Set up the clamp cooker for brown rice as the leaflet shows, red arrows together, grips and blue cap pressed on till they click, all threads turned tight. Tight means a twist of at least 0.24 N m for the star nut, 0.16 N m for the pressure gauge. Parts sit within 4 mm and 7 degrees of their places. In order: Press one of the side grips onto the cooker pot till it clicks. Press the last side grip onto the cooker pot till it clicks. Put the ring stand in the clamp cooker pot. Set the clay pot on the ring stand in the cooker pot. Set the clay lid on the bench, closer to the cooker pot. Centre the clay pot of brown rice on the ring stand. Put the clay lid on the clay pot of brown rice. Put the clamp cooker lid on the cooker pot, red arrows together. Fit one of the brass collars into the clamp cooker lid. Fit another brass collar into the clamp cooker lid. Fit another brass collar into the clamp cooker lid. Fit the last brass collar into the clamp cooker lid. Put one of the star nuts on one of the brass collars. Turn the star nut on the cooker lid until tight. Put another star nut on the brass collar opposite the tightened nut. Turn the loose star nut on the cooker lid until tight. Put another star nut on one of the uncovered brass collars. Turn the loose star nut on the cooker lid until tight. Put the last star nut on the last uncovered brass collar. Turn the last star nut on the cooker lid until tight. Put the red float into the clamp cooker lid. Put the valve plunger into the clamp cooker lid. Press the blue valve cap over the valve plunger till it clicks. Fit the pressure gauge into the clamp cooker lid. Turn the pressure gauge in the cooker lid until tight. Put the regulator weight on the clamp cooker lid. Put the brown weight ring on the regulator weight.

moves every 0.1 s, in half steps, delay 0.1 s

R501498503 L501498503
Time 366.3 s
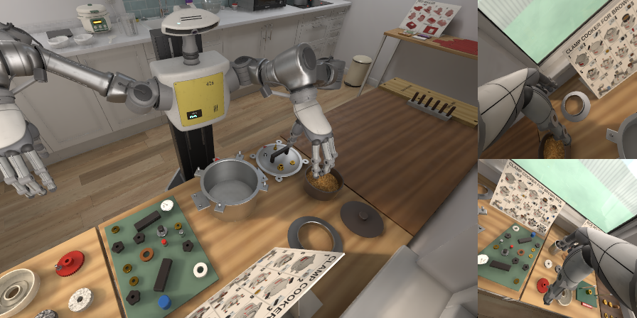C545 R390590331500600500550500413104t509490633i525612635m507613635r489613631e326554424 L541598352500600500450500587104t509510633i525388635m506387635r489387631e578581442

B505497506
B516491519
B528485535
R504504493 B536482543
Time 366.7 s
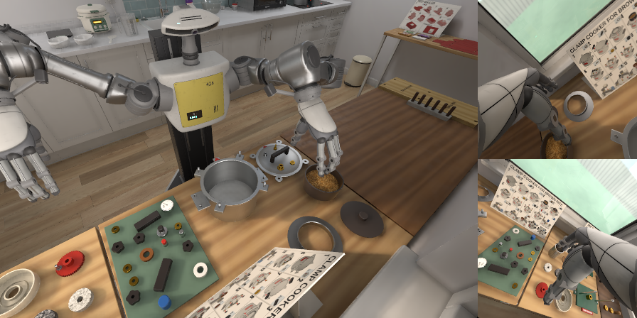C545 R398589323500600500554500416104t509490633i525612635m507613635r489613631e330554411 L548598352500600500446500584104t509510633i525388635m506387635r489387631e581581442

B534482541
B524487529
hold
hold
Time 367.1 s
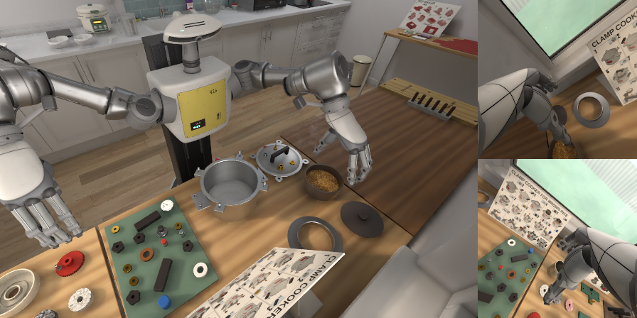C545 R414591306500600501561501421104t509490633i525612635m507613635r489613631e338554391 L561599347500600501439499579104t509510633i525388635m506387635r489387631e585581443

hold
hold
hold
hold
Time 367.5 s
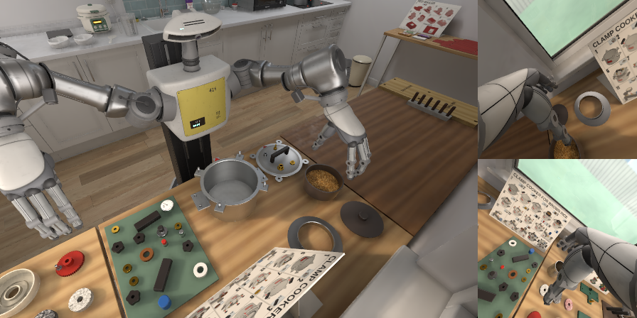C545 R414590308500600500561500421104t509490633i525612635m507613635r489613631e338554390 L560598349500600500439500579104t509510633i525388635m506387635r489387631e585581442

hold
hold
hold
hold
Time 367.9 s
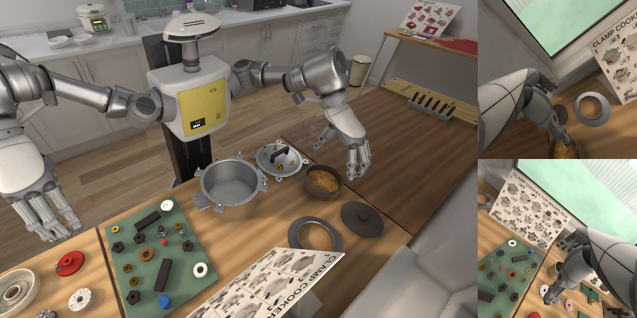C545 R414590308500600500561500421104t509490633i525612635m507613635r489613631e337554391 L560598349500600500439500579104t509510633i525388635m506387635r489387631e585581442

hold
R501494503 L501494503
R500484504e500490496 L500486504e499490497
R500474504e500478496 L500476504e499478497
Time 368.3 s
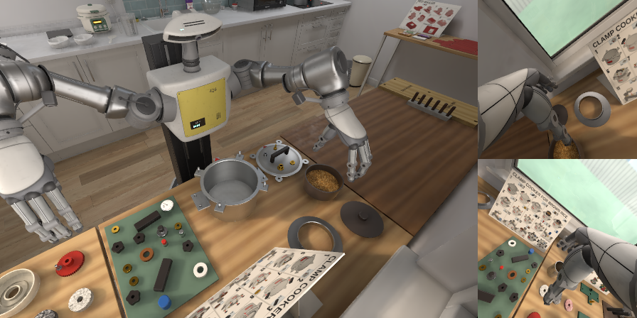C545 R414589308500600500561500421104t509490633i525612635m507613635r489613631e337553391 L560597349500600500439500579104t509510633i525388635m506387635r489387631e585580442

R500466504e500466496 L500466504e499468497
R500458504e501462494 L500458504e499462497
R501450503e501458494 L501450503e497456496
R501442503e503458490 L501442503e496450495
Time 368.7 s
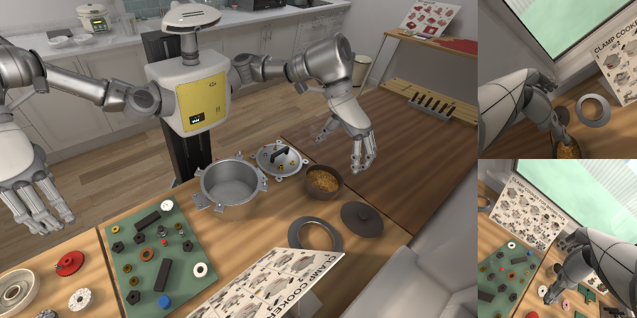C545 R414582308500600500561500421104t509490633i525612635m507613635r489613631e337547391 L560590349500600500439500579104t509510633i525388635m506387635r489387631e585574442

R500446504e502460492 L501446503e497452496
R500454504e501460494 L500454504e499458497
R500456504e501460494 L500458504e499460497
R501458503e501460494 L501458503e499460497
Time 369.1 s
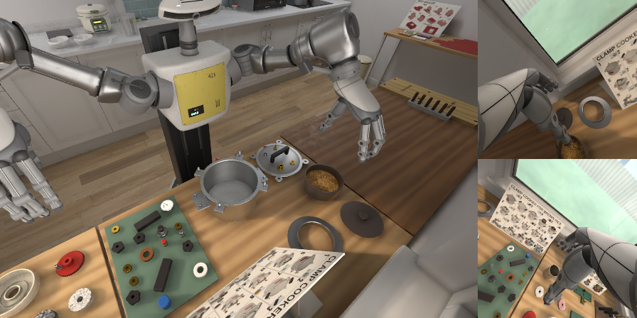C545 R414571308500600500561500421104t509490633i525612635m507613635r489613631e338538390 L560580349500600500439500579104t509510633i525388635m506387635r489387631e585564442

R501456503e501460494 L501458503e499460497
R500458504e501460494 L501458503e499460497
R500454504e501460494 L500454504e499460497
R500456504e501460494 L500456504e499460497
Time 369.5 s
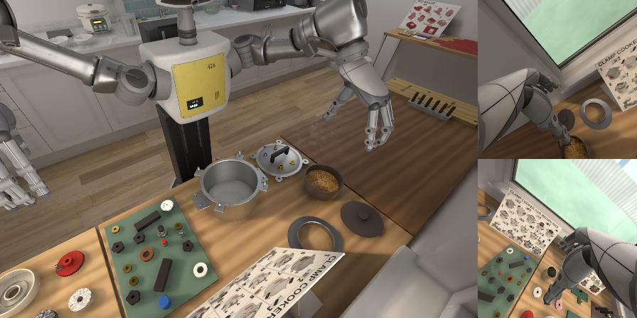C545 R414562308500600500561500421104t509490633i525612635m507613635r489613631e338527390 L560570349500600500439500579104t509510633i525388635m506387635r489387631e585553442

R501454503e501458494 L500454504e499458497
R501456503e501458494 L501458503e499458497
R498456504e501458494 L501456503e499458497
R500454504e501458494 L500454504e499458497
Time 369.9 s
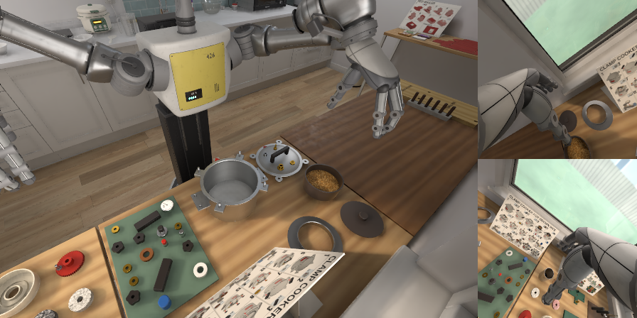C545 R414553308500600500561500421104t509490633i525612635m507613635r489613631e338518390 L560561349500600500439500579104t509510633i525388635m506387635r489387631e585544442

R500452504e501458494 L500452504e499458497
R500454504e501458494 L500456504e499458497
R500454504e501458494 L501454503e499458497
R501454503e502458492 L501454503e499458497
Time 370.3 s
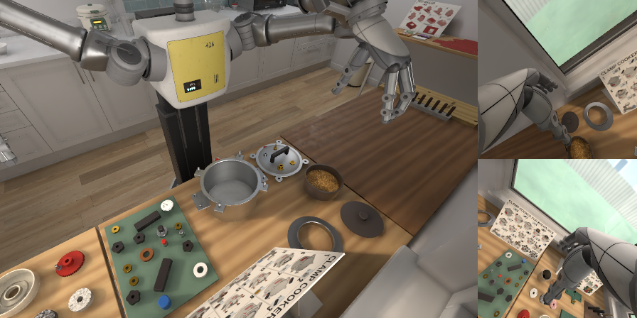C545 R414544308500600500561500421104t509490633i525612635m507613635r489613631e337511390 L560553349500600500439500579104t509510633i525388635m506387635r489387631e585537442

R501454503e501458494 L500456504e499458497
R500456504e501458494 L500458504e499458497
R500456504e501458494 L500456504e499458497
R500458504e501458494 L500456504e499460497
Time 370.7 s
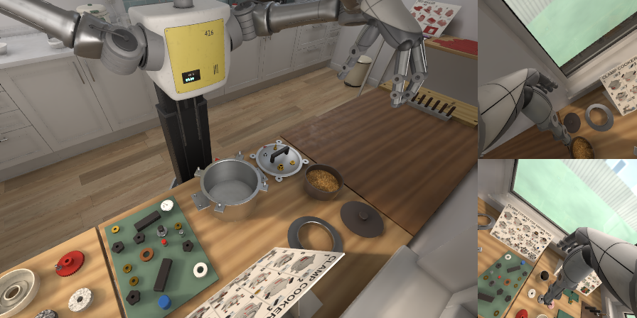C545 R414534308500600500561500421104t509490633i525612635m507613635r489613631e337500390 L560543349500600500439500579104t509510633i525388635m506387635r489387631e585526442

R500464504e502456496 L500464504e501464498
R500474504e502466496 L501476503e501474498
R500484504e501484494 L501486503e501486498
hold
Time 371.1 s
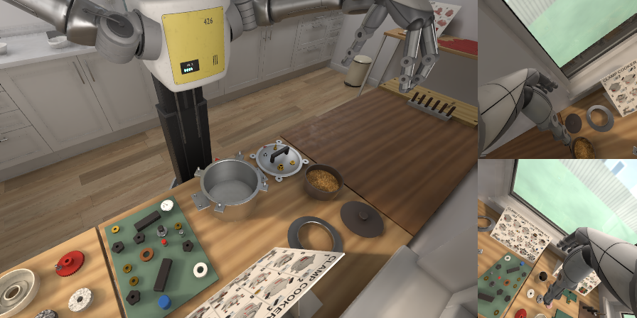C545 R414529308500600500561500421104t509490633i525612635m507613635r489613631e337493391 L560538349500600500439500579104t509510633i525388635m506387635r489387631e585521442

R501496503
hold
hold
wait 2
Rr500491501
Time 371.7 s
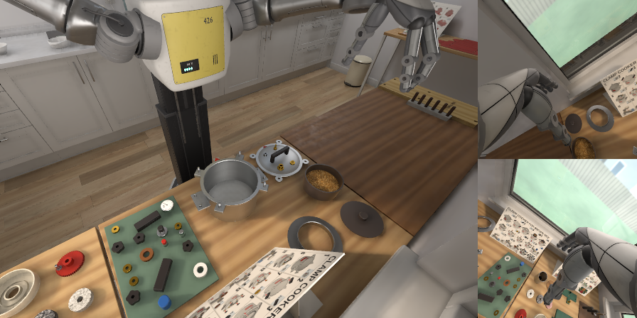C545 R414529308500600500561500421104t509490633i525612635m507613635r489613631e337493391 L560538349500600500439500579104t509510633i525388635m506387635r489387631e585520442

Rr499460495
Ri501500500r500434467
Rr500444446
Rr502472451
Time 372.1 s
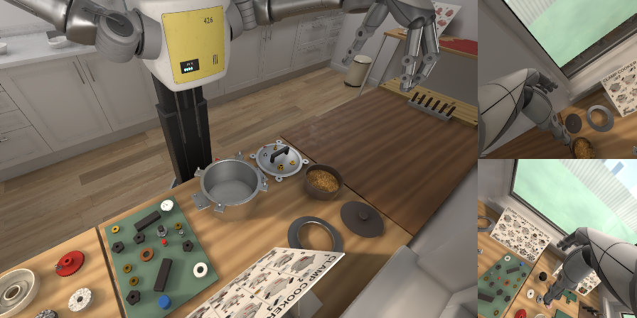C545 R414529308500600500561500421104t509490633i526612635m507613635r488548601e337493391 L560538348500600500439500579104t509510633i525388635m506387635r489387631e585520442

hold
Rr501498492
Rr500500495
R502500505500498500500r500501496
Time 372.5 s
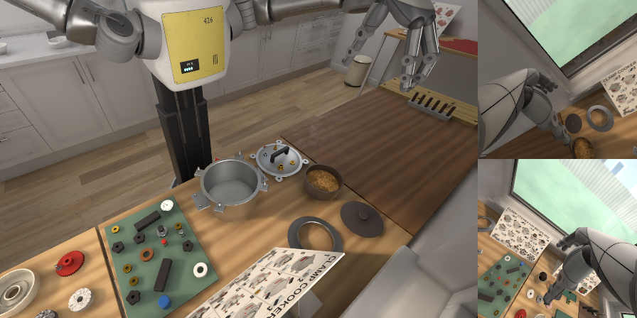C545 R414529308500600500561500421104t509490633i526612635m507613635r489542574e337493391 L560538349500600500439500579104t509510633i525388635m506387635r489387631e585520442

R510510507501492503500
R522528509504482509500e509508466
R537550515507470517500e515514447
R549570524509456521500e517526430
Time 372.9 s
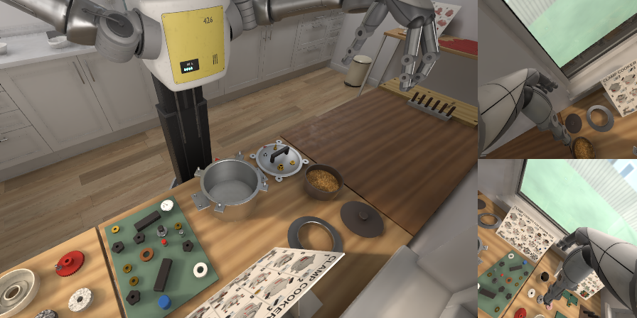C545 R418535309493600503570506429104t509490633i526612635m507613635r489544572e339494385 L560537349500600500439500579104t509510633i525388635m506387635r489387631e585520442

R553588533512442520500e517544416
R550600542515432519500e517560409
R544606553514426516500e515580408
R535608562515422510500
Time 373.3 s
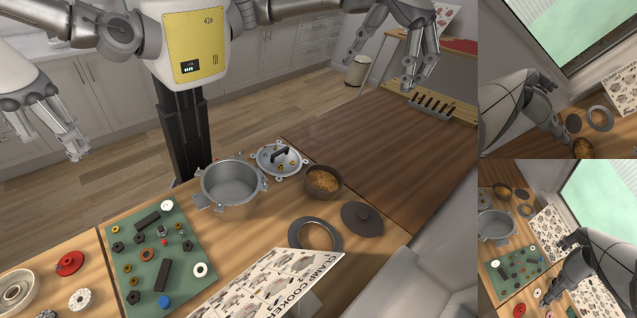C545 R428555317477597505592523470104t509490633i526612635m507613635r489544572e342505369 L560538348500600500439500579104t509510633i525388635m506387635r489387631e585520442

R523606564517420502500e503620422
R508598566516420495500e494634438
R493592564516426488500e486646458
R483580561512434482500e481644481
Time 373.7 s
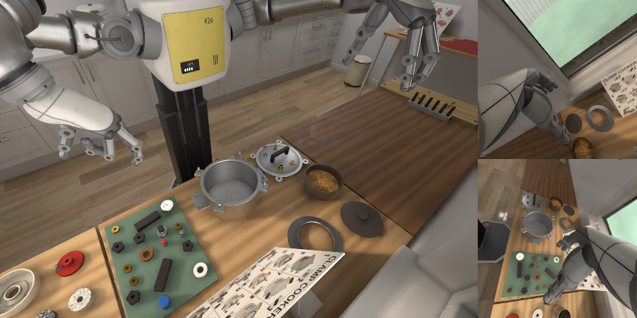C545 R431577329477597501594522527104t509490633i526612635m507613635r489544572e341529357 L560538348500600500439500579104t509510633i525388635m506387635r489387631e585520442

R474570557509442480500e477634501
R468558551507452479500e475616516
R469546542504462480500 L502498505
R472536535502472483500
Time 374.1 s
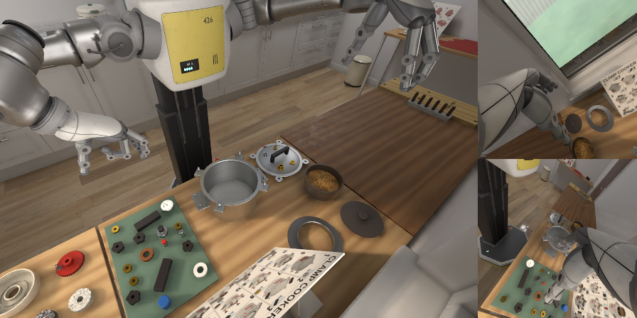C545 R425590339493600500581506559104t509490633i526612635m507613635r489544572e335554361 L560538349500600500439500579104t509510633i525388635m506387635r489387631e585520442

R478524525502480488500
R486514518502486492500
R493506510
hold
